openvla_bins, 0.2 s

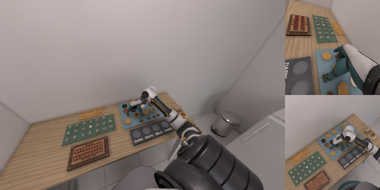R -57 145 720, -6 91 40, -96 -17 23, 72, tips 15 -12 123, 16 105 124, 6 44 74, -10 40 66, -22 39 60. Base. Camera 661, 1 -76 -65

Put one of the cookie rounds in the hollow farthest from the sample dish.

111 129 122 132 125 127 190 128 128 128 128 128 128 128 128 128 128 128 128 128 128 128 128 128 128
